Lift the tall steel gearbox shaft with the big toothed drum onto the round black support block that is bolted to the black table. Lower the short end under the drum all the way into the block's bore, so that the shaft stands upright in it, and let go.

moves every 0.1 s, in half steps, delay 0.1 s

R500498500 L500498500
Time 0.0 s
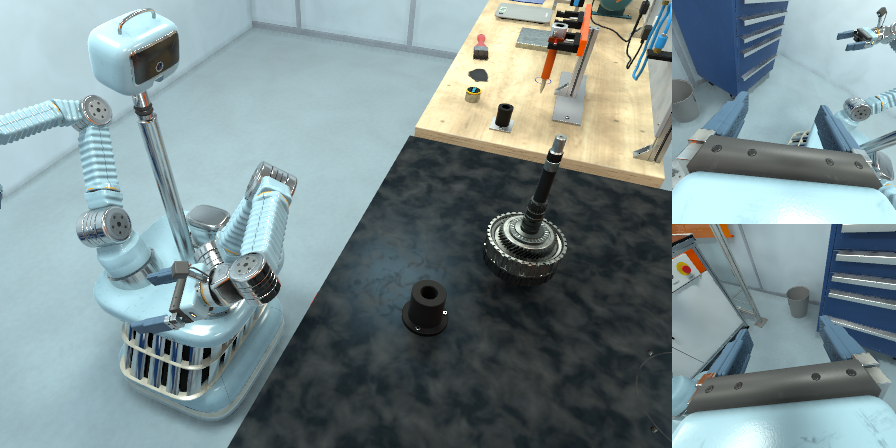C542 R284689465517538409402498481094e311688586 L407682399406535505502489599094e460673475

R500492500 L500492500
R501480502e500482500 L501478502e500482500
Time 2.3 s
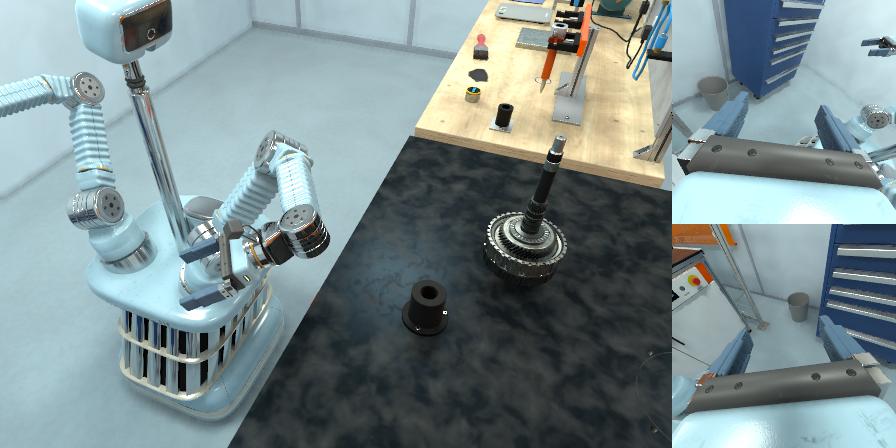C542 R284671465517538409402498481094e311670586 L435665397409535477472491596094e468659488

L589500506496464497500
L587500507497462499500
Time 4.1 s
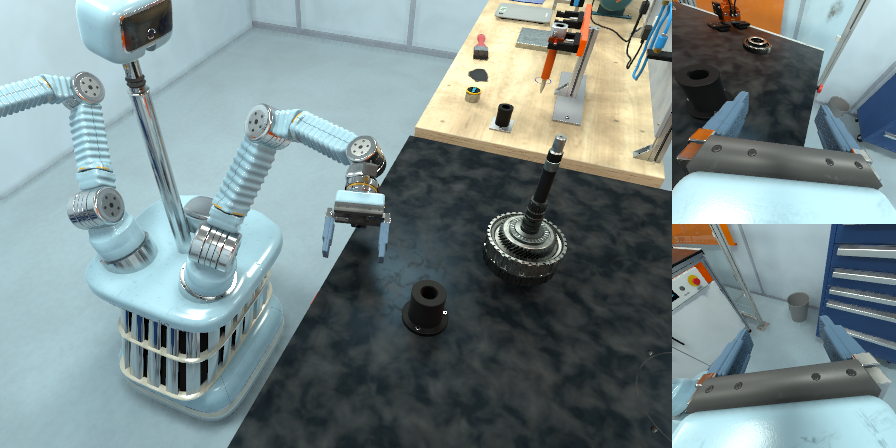C542 R284671466517538409402498481094e312670586 L509667415492530405400500508094e455662523

L578502543497460499500
L579502544497462499500
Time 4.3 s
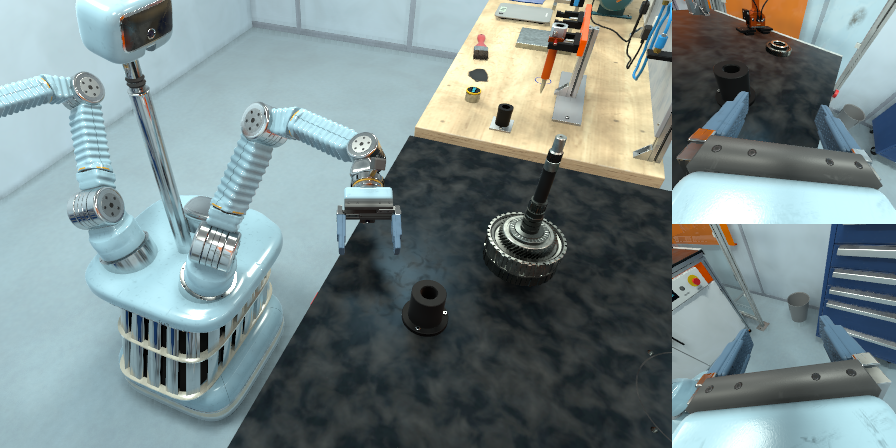C542 R284671466517538409402498481094e312670586 L515667418502529404400500498094e453662524

L581504548497462499500
L585504551497462499500e491500509
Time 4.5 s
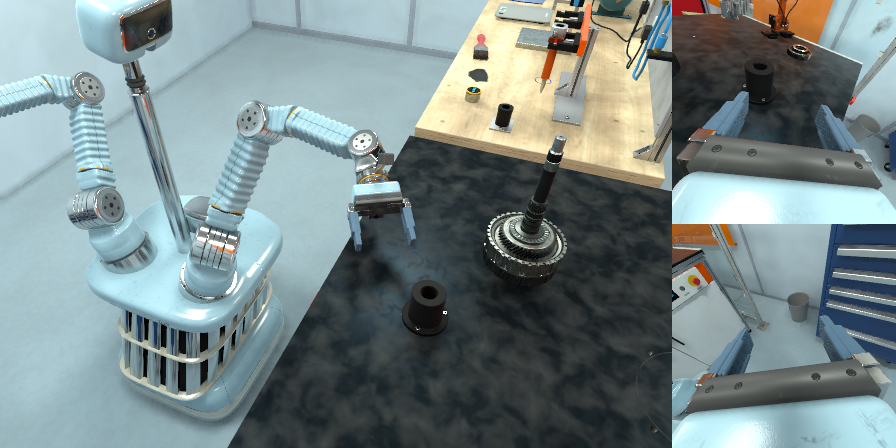C542 R284671466517538409402498481094e312670586 L526668424518527406402500481094e450661525

L588506556497462499500e494500505
L593508562496462497500
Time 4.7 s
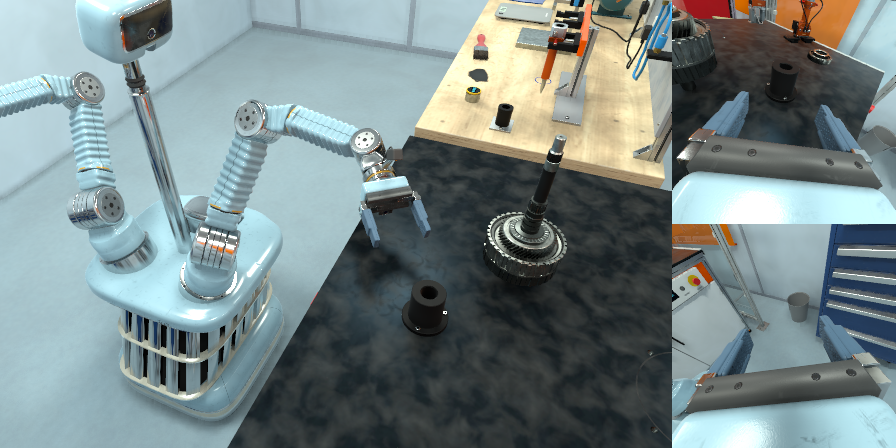C542 R284671466517538409402498481094e311670586 L535668429531527409405500468094e450661526

L597510565496464497500
L597512560497470499500
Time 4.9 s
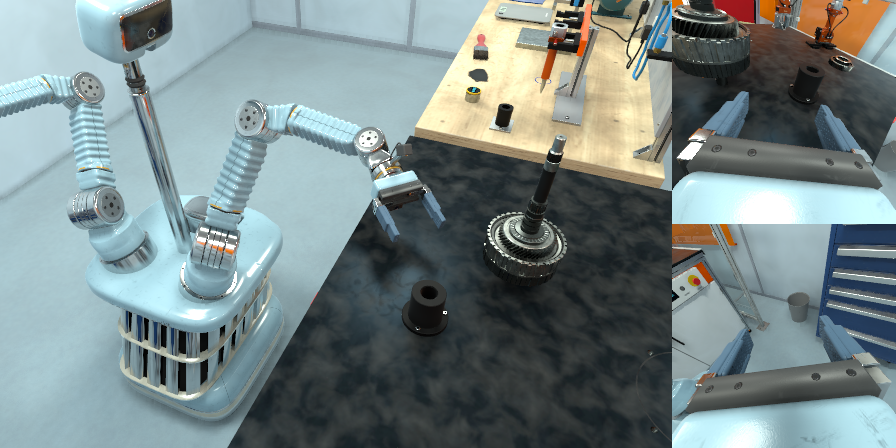C542 R284671466517538409402498481094e311670586 L544670436543525413410500456094e450661526

L594516555500478500500
L582520536500488500500
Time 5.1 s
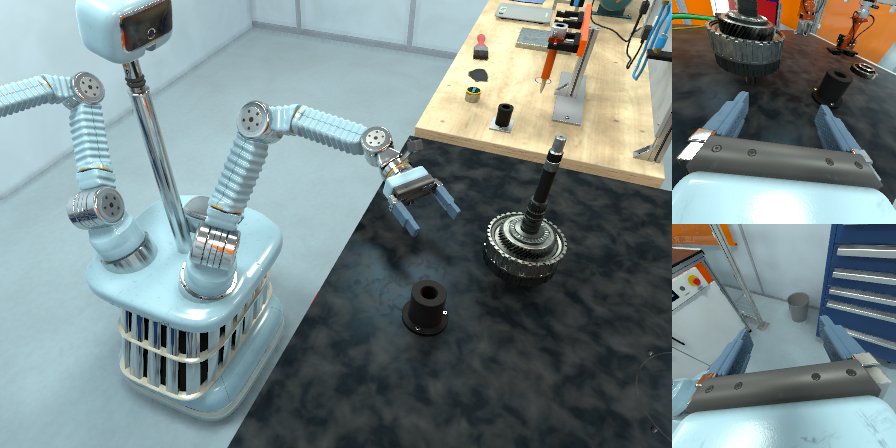C542 R284671466517538409402498481094e311670586 L554671442551524417415500448094e454662525

L568522519
L546520498
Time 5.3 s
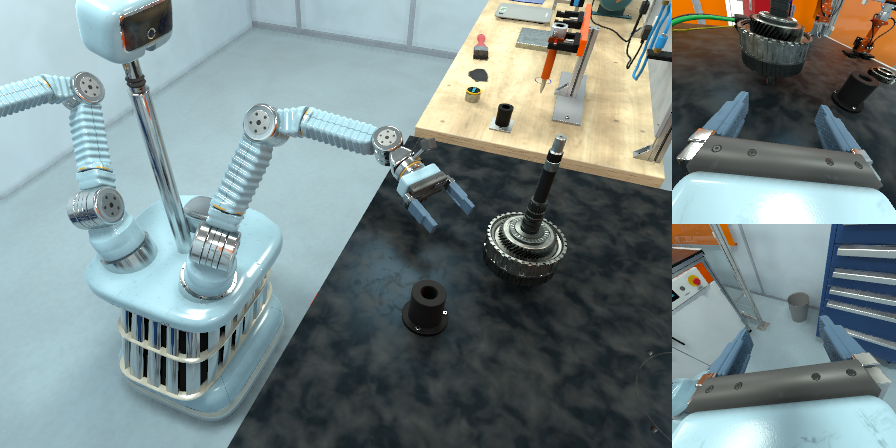C542 R284671466517538409402498481094e311670586 L563674446553524419417500445094e459664524

L528514488
L511506487
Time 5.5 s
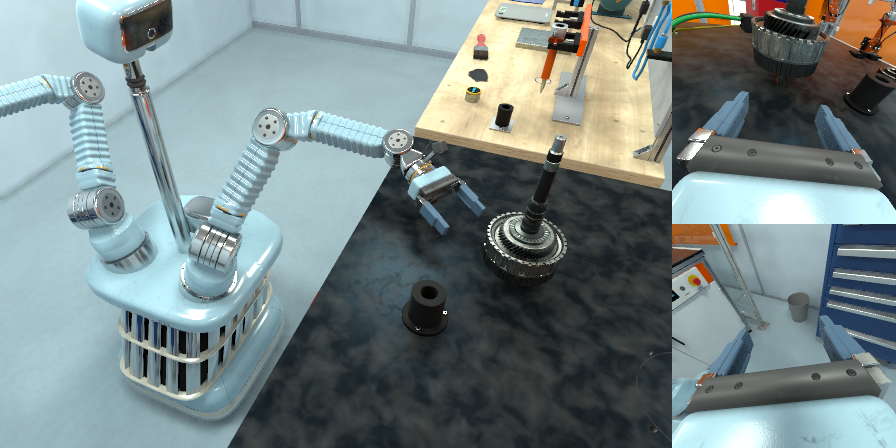C542 R284671466517538409402498481094e311670586 L567676446553524419416500445094e462666522

hold
hold
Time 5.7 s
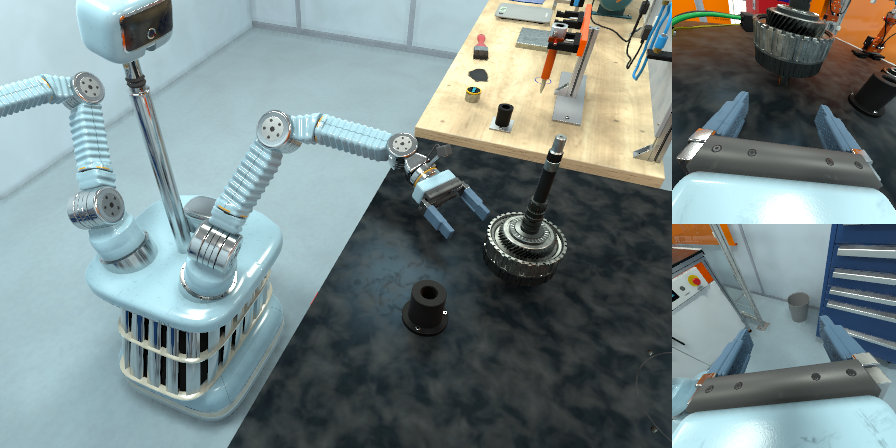C542 R284671466517538409402498481094e311670586 L568677445554524419417500445094e463666522

hold
hold
hold
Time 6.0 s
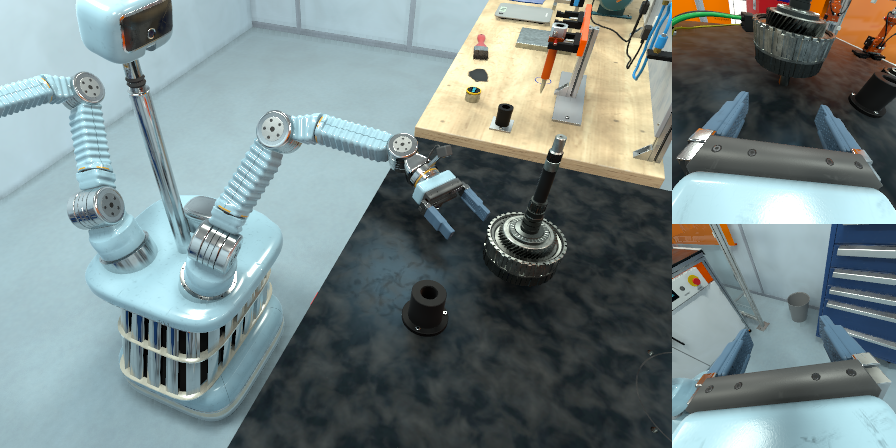C542 R284671466517538409402498481094e311670586 L568677445554524419417500445094e463666522

L497494499
hold
hold
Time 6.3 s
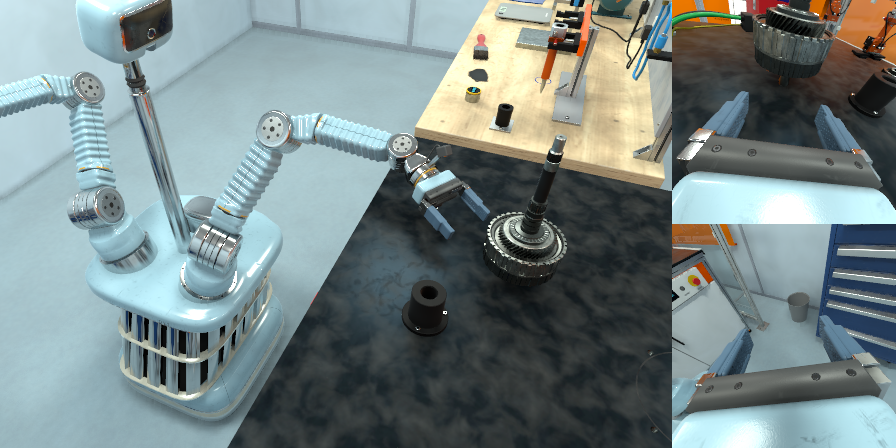C542 R284671466517538409402498481094e311670586 L568676445554524419417500445094e462666522

hold
L508500489499498498500
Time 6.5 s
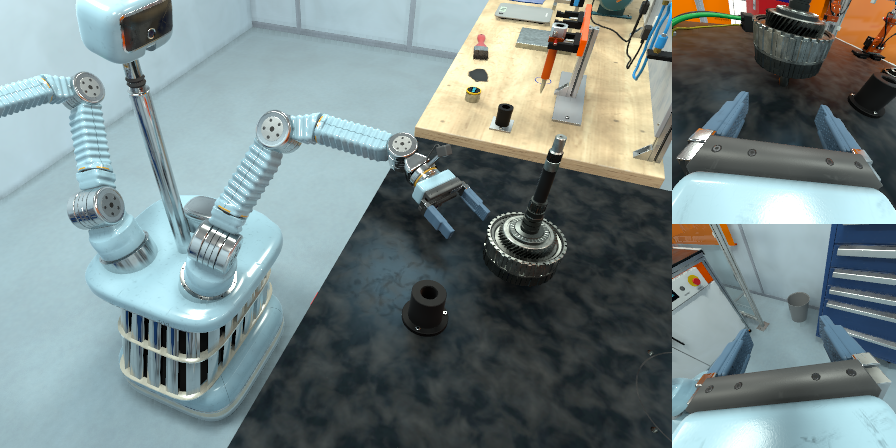C542 R284671466517538409402498481094e312670586 L568676445554524419417500445094e462666522

L518502479
L526508459499496498500
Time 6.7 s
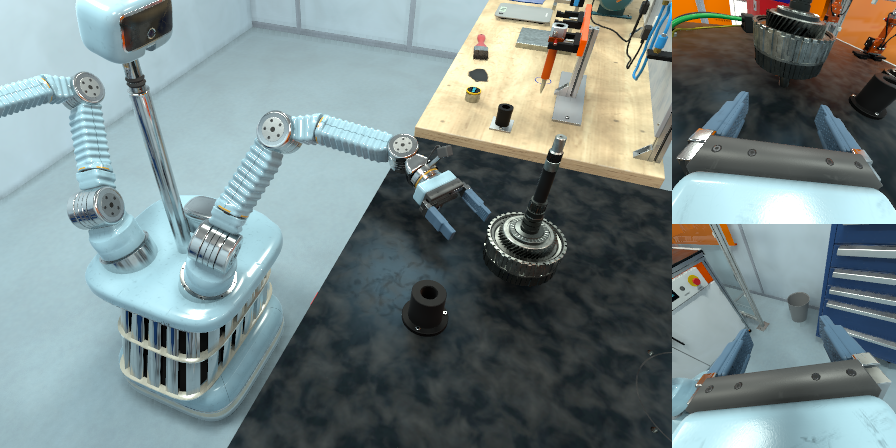C542 R284671466517538409402498481094e312670586 L570677443554524419417500444094e464666521

L530514444499494498500
L532514432497494499500
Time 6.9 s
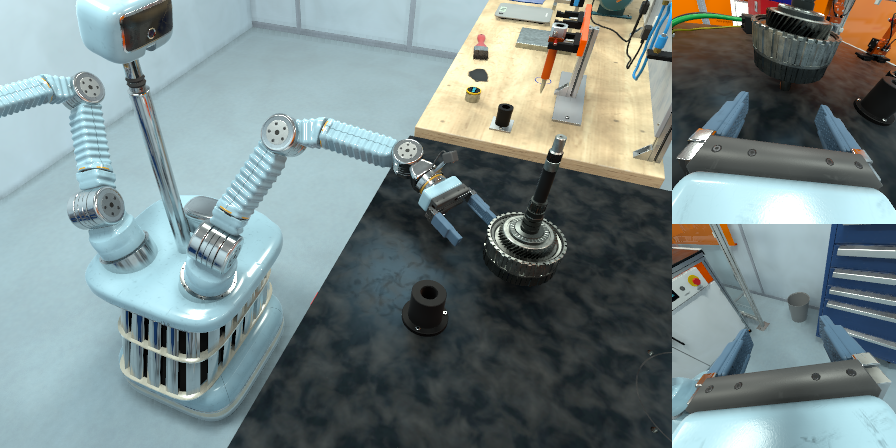C542 R284671466517538409402498481094e311670586 L573678437556523420418500443094e468667517

L535510432497494499500
L535502437496496497500
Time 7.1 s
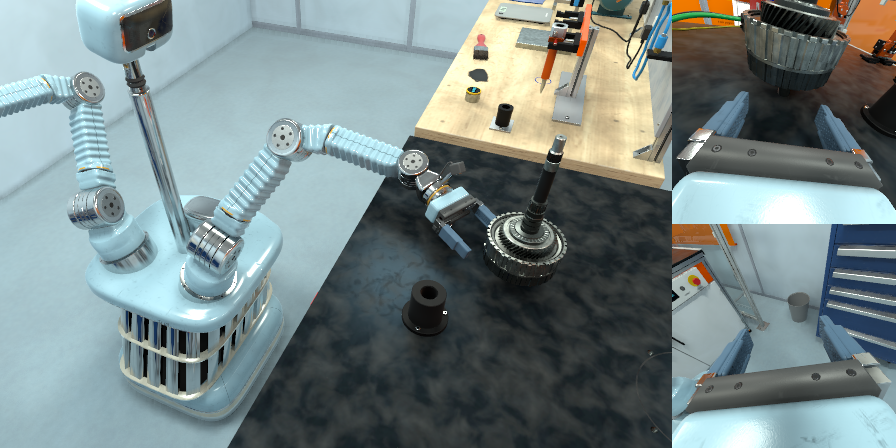C542 R284671466517538409402498481094e311670586 L577680430557522421419500441094e472668513

L534498444495496496500
L532496454495498496500
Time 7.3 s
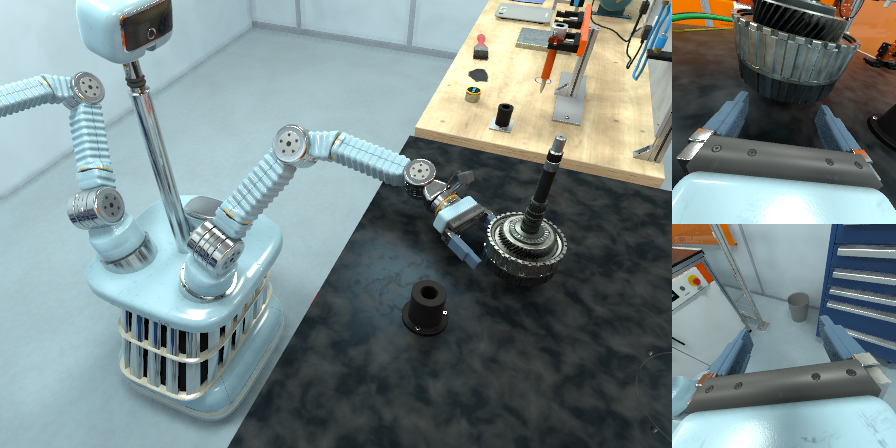C542 R284671465517538409402498481094e311670586 L579680426558521421419500441094e474669510

L528494458496498497500
L525492467496498497500
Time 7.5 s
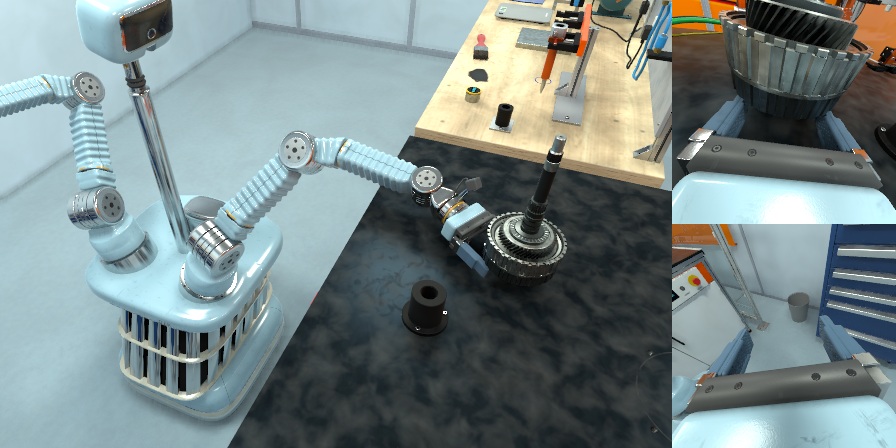C542 R284671466517538409402498481094e311670586 L583680420558519421420500440094e479672505

L520492469495500496500
L516492478495500496500
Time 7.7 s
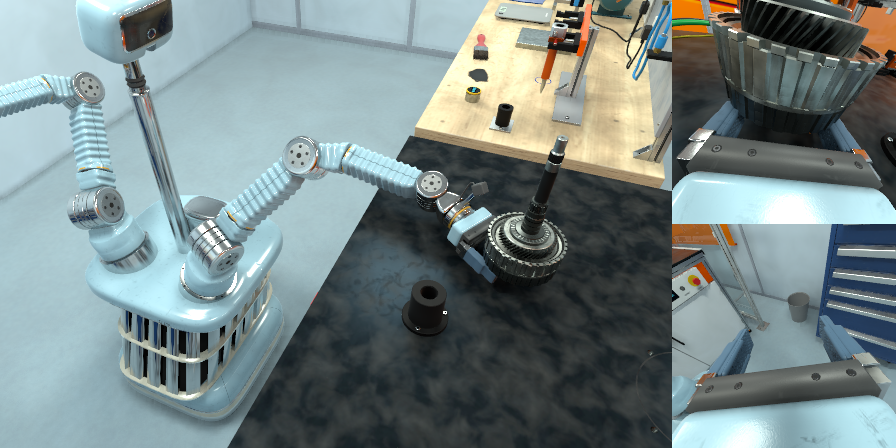C542 R284671466517538409402498481094e311670586 L585680418559518421420500440094e480673503

L510492484496500497500
hold
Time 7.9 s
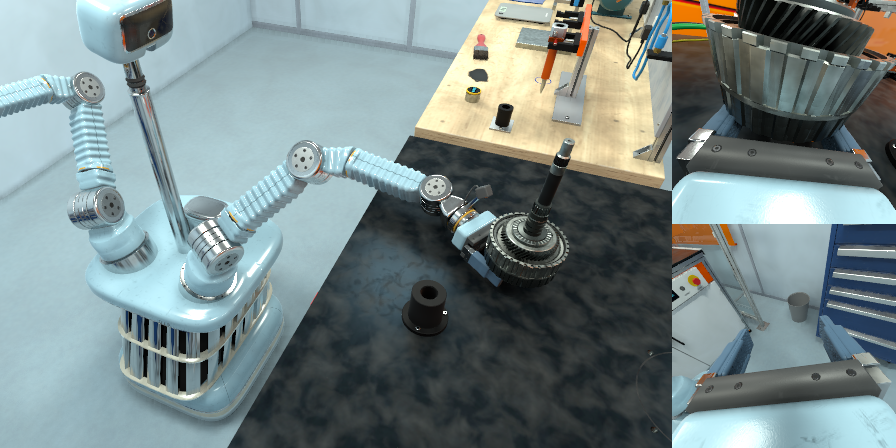C542 R284671465517538409402498481094e311670586 L587679415559515421420500441094e483675501

L500494496
hold
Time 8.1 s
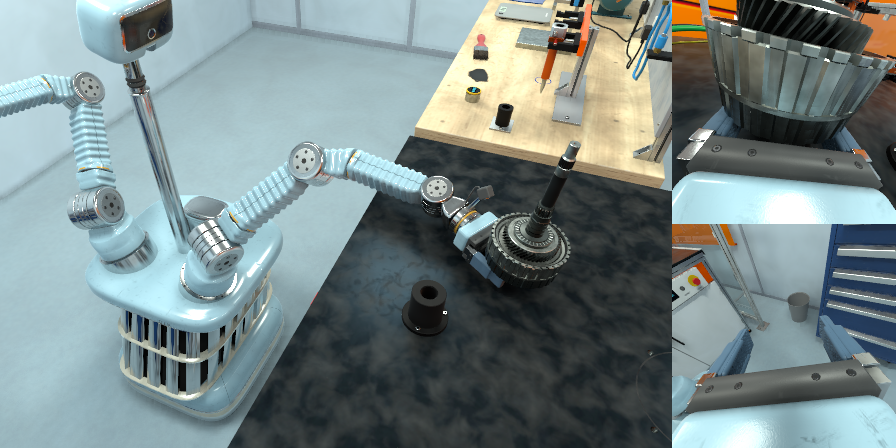C542 R284671465517538409402498481094e311670586 L587679415559515421420500440094e483675500

hold
L498496501
L498496501500500500460
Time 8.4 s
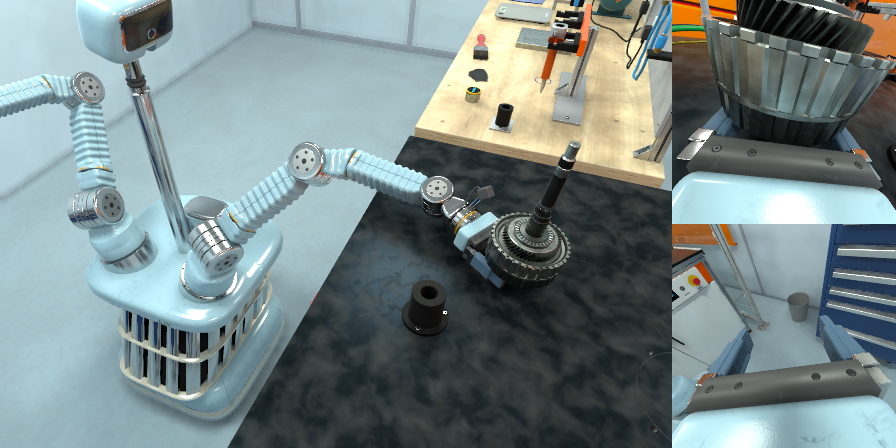C542 R284671465517538409402498481094e311670586 L587679415559515421420500440094e483675500

L498496501500500500460
L497494499500500500460
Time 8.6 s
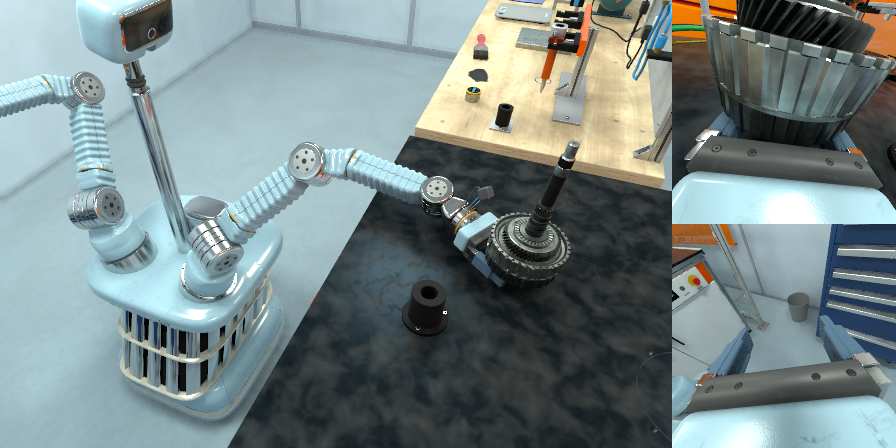C542 R284671465517538409402498481094e311670586 L588679415559515421420500440072e483676500

L497494499500500500460
L498496501500500500460
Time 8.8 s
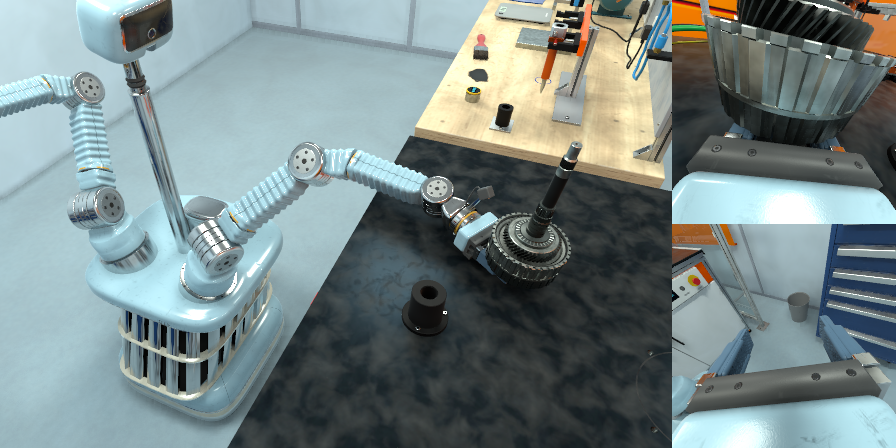C542 R284671465517538409402498481094e311670586 L587679415559515421420500440050e483676500

L498496501500500500460
L498496501500500500472
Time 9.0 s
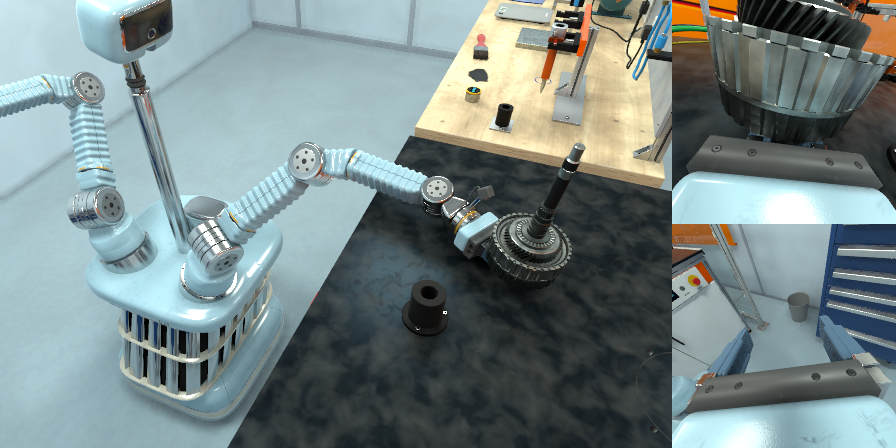C542 R284671465517538409402498481094e311670586 L588679415559515421420500440025e483676500

hold
L497494499499500498500
L498490496495500496500
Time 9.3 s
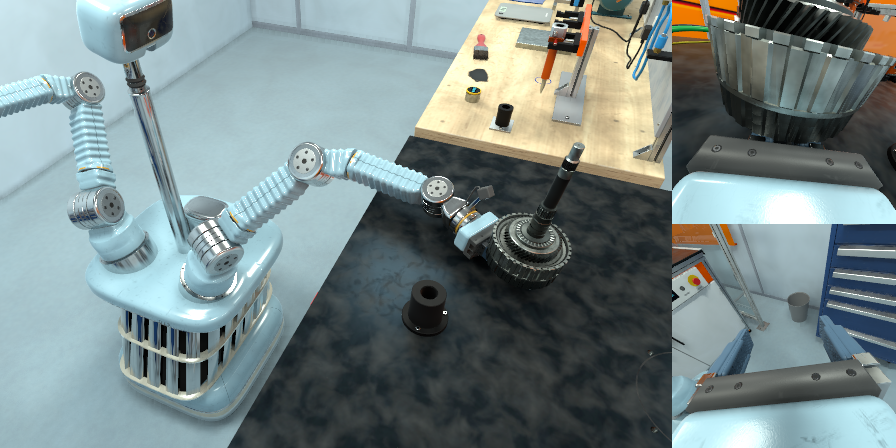C542 R284671465517538409402498481094e311670586 L588679415559515421420500440025e483676501

L500482496492500493500
L502474495489500492500
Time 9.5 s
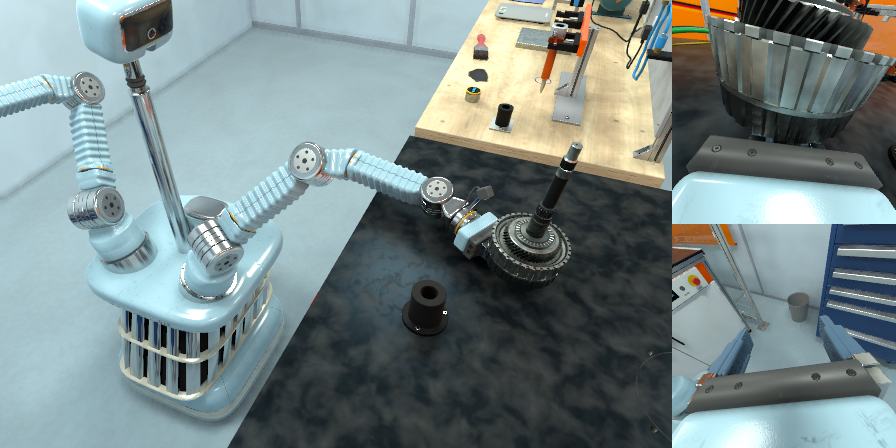C542 R284671465517538409402498481094e311670586 L588679415559513420420500440025e484677502

L500464496486500491500
L496452497486500489500
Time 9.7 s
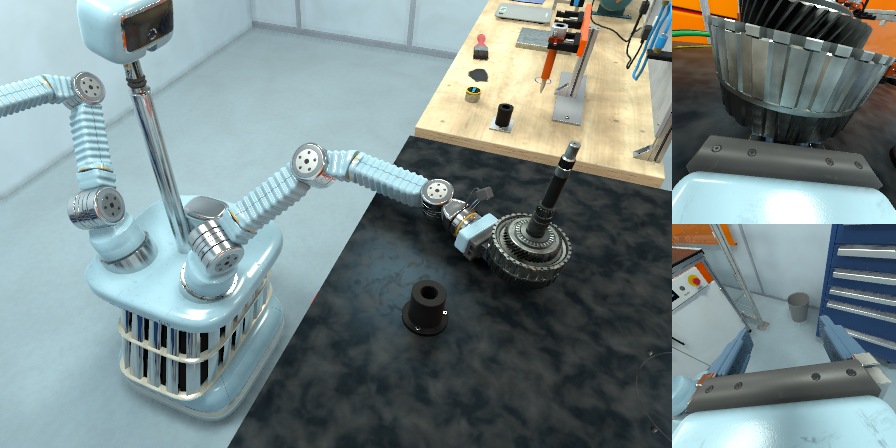C542 R284671465517538409402498481094e311670586 L588678414559510420420500441025e485679503

L496446500485498488500
L494434501485500488500
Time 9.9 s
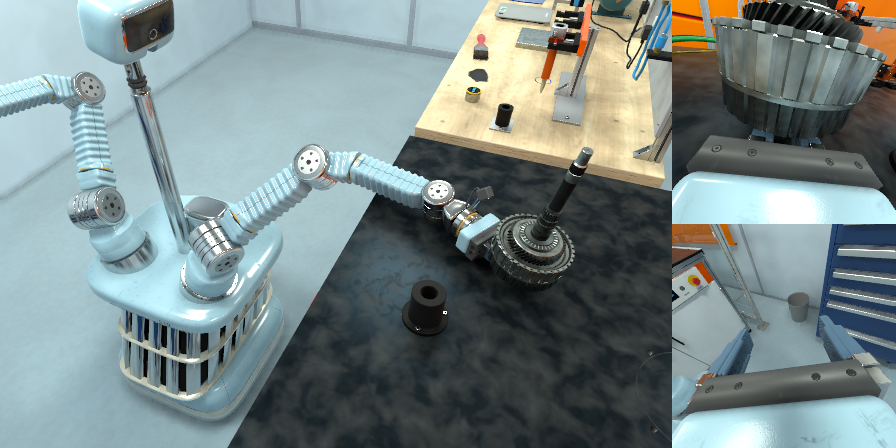C542 R284671465517538409402498481094e311670586 L588676414559505420420500440025e486680504

L496436502488500490500
L497444499489500492500
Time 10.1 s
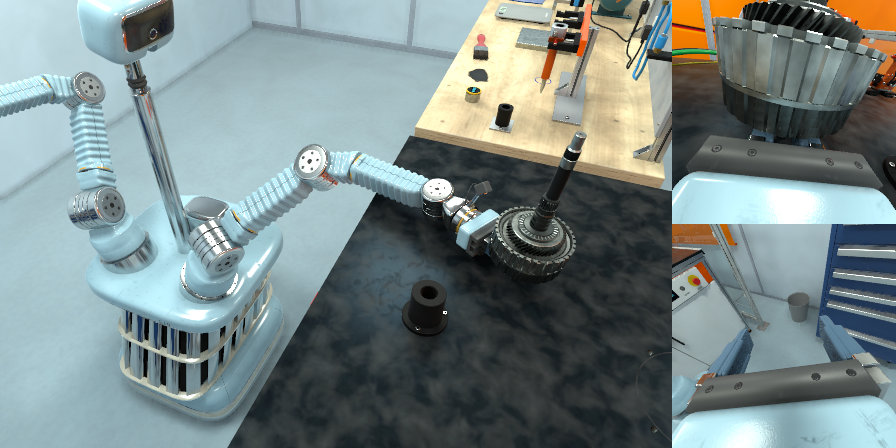C542 R284671465517538409402498481094e311670586 L588671414560500420420500440025e486680504

L496458497489500492500
hold
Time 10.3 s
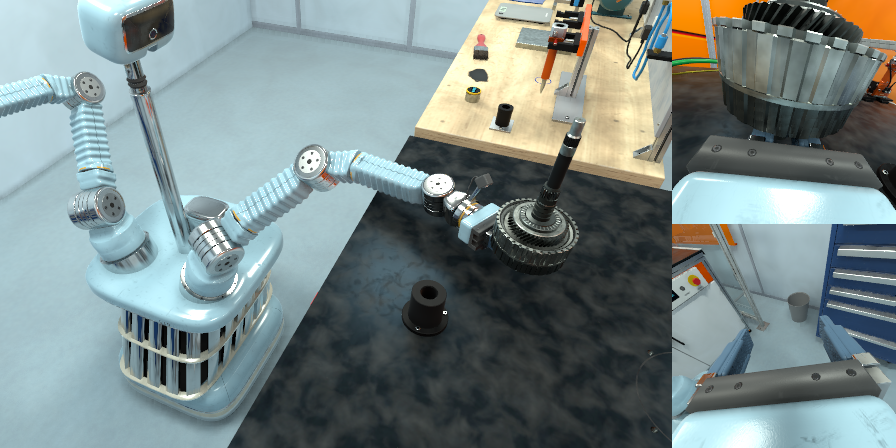C542 R284671465517538409402498481094e311670586 L588666414560497420420500440025e486681504

hold
L496484500
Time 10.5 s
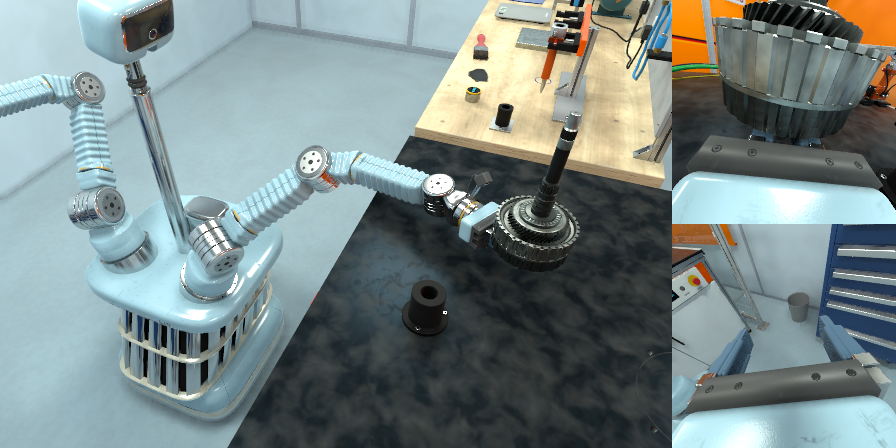C542 R284671465517538409402498481094e311670586 L588666414560495420420500440025e487681504

hold
hold
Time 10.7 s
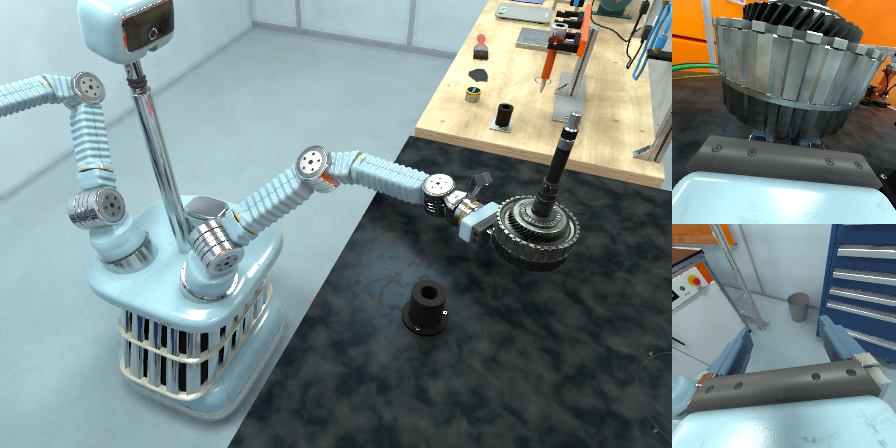C542 R284671465517538409402498481094e311670586 L588666414560496420420500440025e486681504

hold
L496484502
L495482503
L495482503495500496500
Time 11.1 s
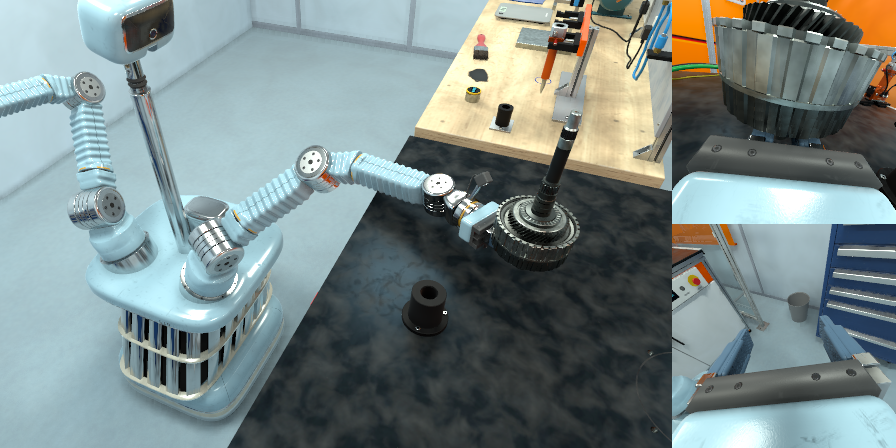C542 R284671465517538409402498481094e311670586 L588666414560496420420500440025e486681504

L496482500
L497486499496500497500
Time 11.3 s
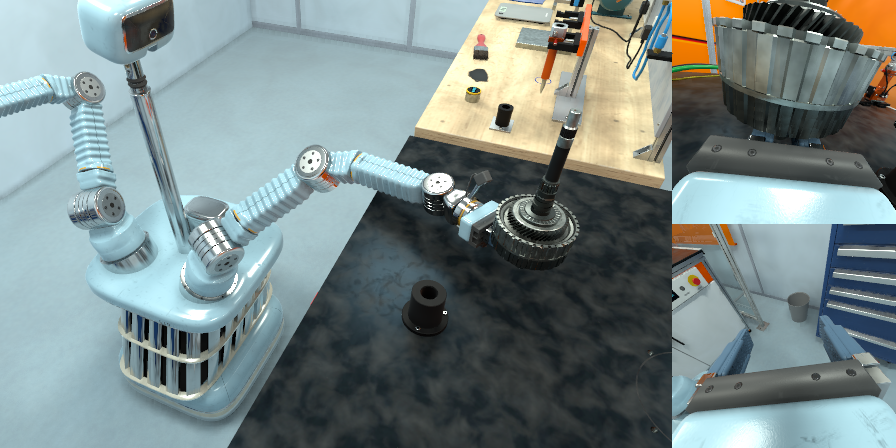C542 R284671465517538409402498481094e311670586 L588665414560495420420500440025e487681504

hold
L496484500
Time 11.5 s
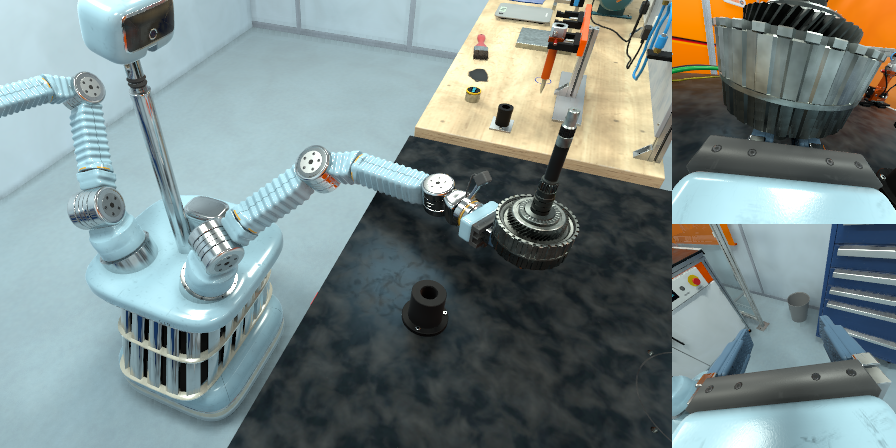C542 R284671465517538409402498481094e311670586 L588666414560495420420500440025e486681504

L490478498
L481474494496504497500
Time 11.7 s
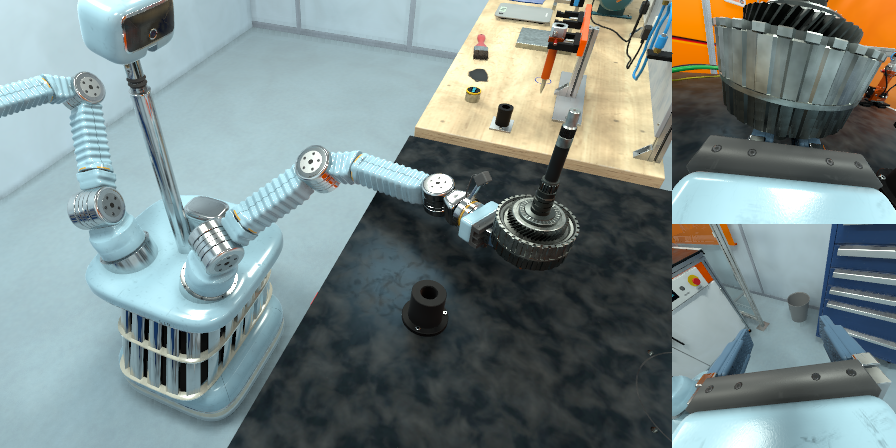C542 R284671465517538409402498481094e311670586 L588665414560495420420500440025e486681504

L466466486496508497500
L457460482498512496500
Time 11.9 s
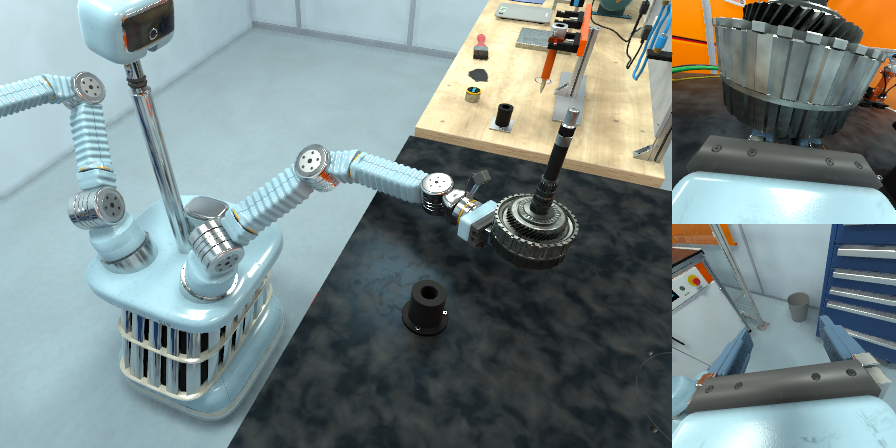C542 R284671465517538409402498481094e311670586 L586664413558495419419500442025e485680505

L441454474498518496500
L429452467496524497500
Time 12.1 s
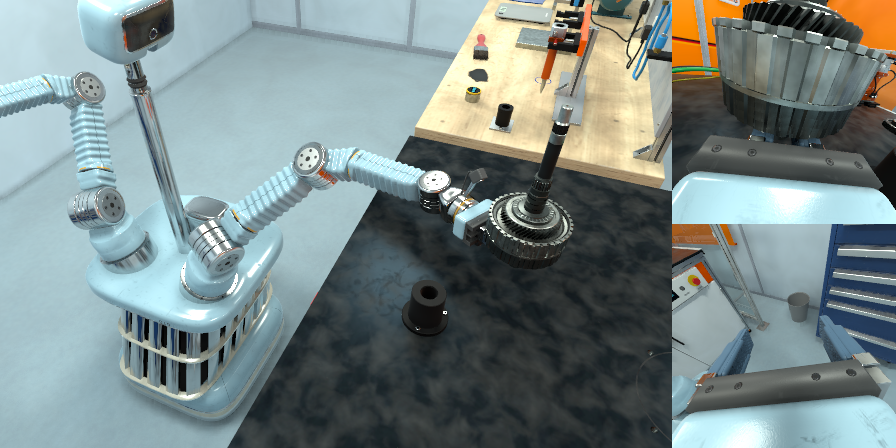C542 R284671465517538409402498481094e311670586 L582661411554495416416500445025e484678505

L414456461496530497500e494494505
L406460459497536499500e497498504
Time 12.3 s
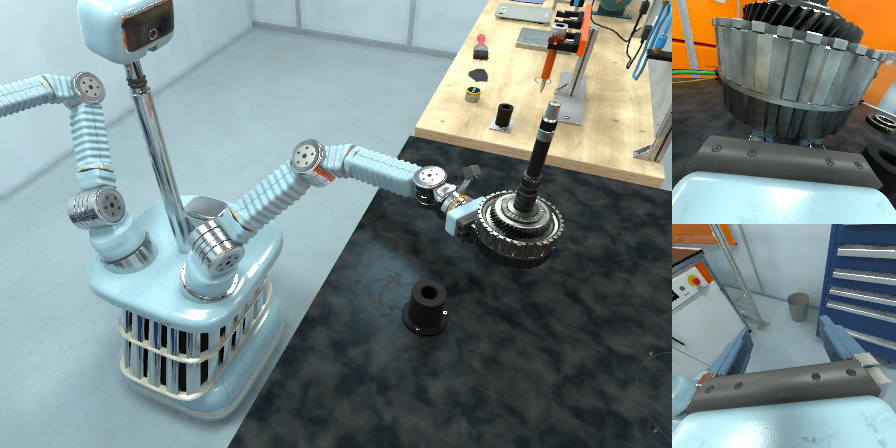C542 R284671465517538409402498481094e311670586 L574658408546494412412501453025e483677506

L401472457497538499500e502504504
L402480459496536500500e505508504
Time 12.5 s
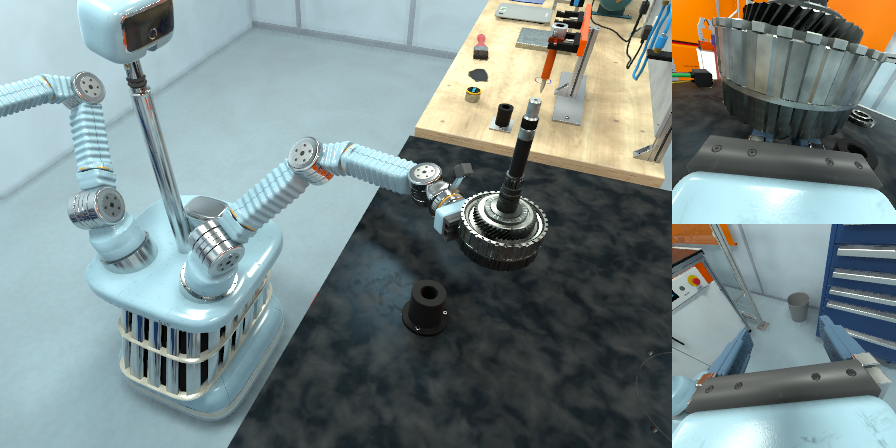C542 R284671465517538409402498481094e311670586 L564656403534495406406501466025e482676506

L407486460496532500500e505510504
L417488466496528500500e505508502
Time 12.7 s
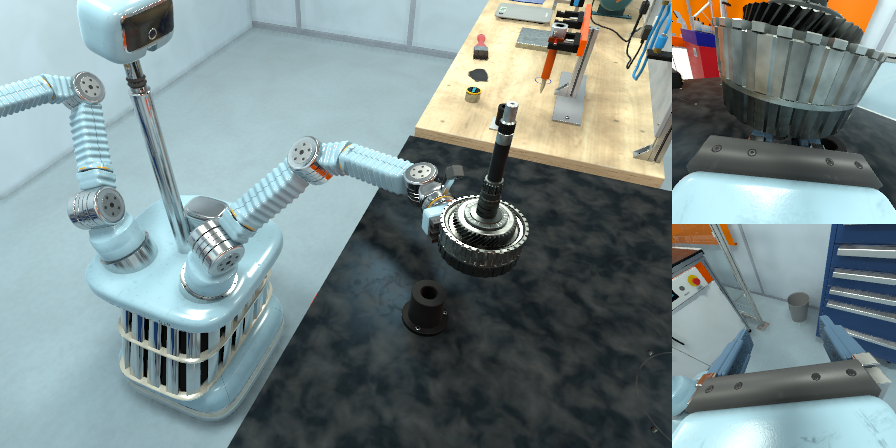C542 R284671465517538409402498481094e311670586 L555655399523495403403501477025e482677507

L430490473496522500500e506508503
L442488479496516500500e505508504
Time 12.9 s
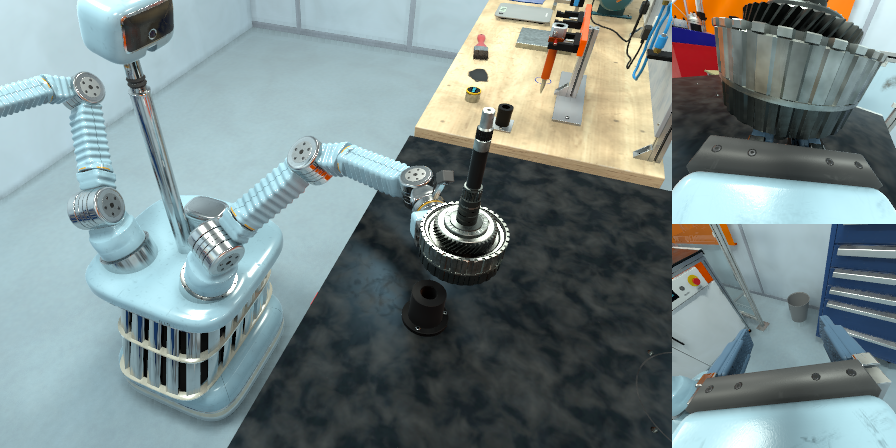C542 R284671465517538409402498481094e311670586 L547656395513495401401502487025e482677508

L458486484496510502500e504506503
L468486490496506502500e503506501
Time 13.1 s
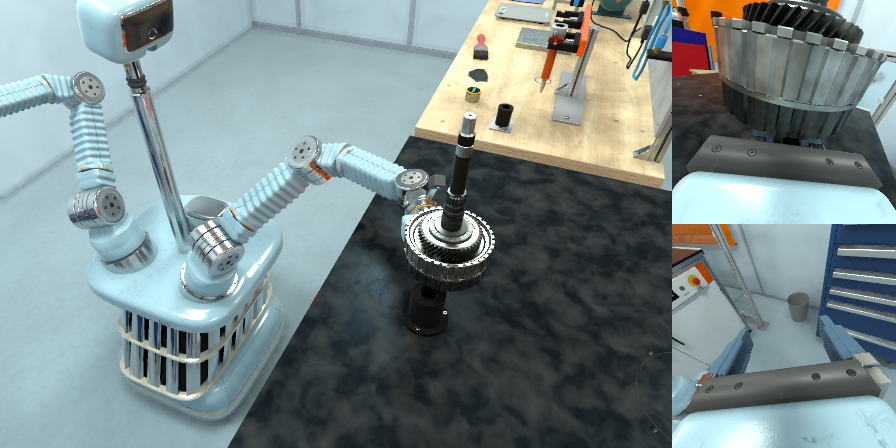C542 R284671465517538409402498481094e311670586 L541656393508495400400502491025e482677508

L482486496496504500500
L491486500
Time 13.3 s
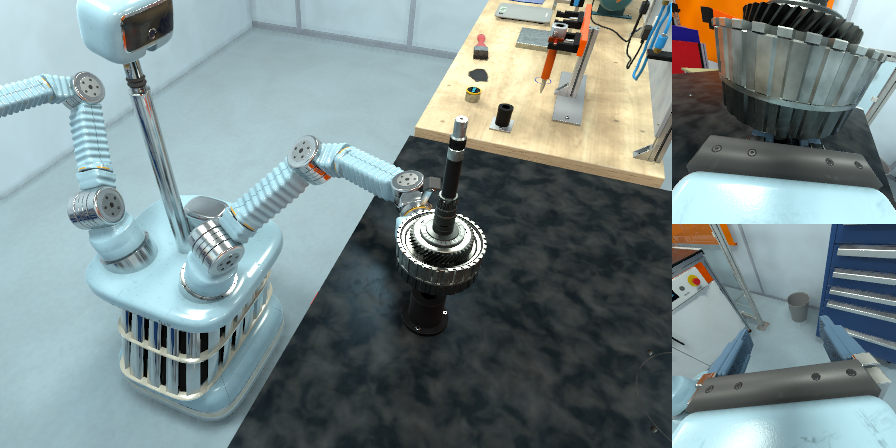C542 R284671465517538409402498481094e311670586 L539656392507496400400501493025e482677508

hold
hold
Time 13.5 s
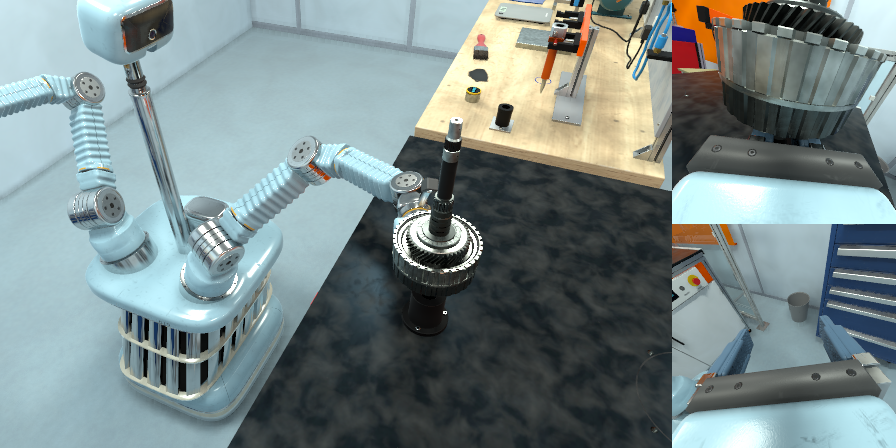C542 R284671465517538409402498481094e311670586 L539656392506495400400501494025e482677508

L496486502494500501500
hold
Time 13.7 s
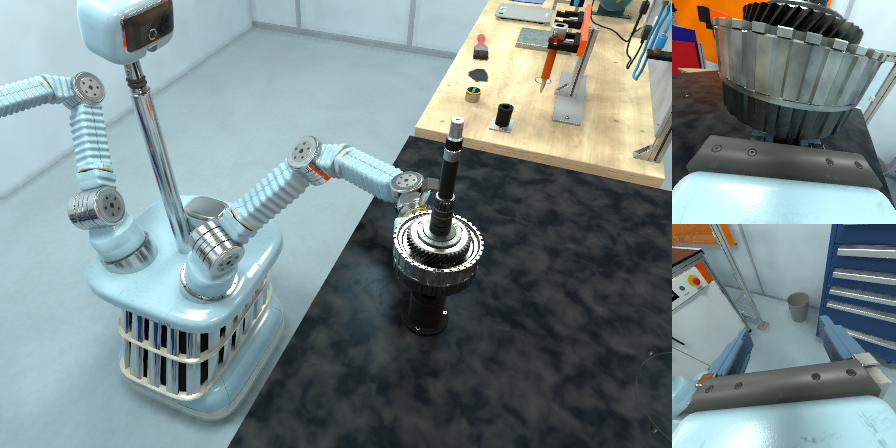C542 R284671465517538409402498481094e311670586 L539656392506495400400501494025e482678508

hold
L498488501
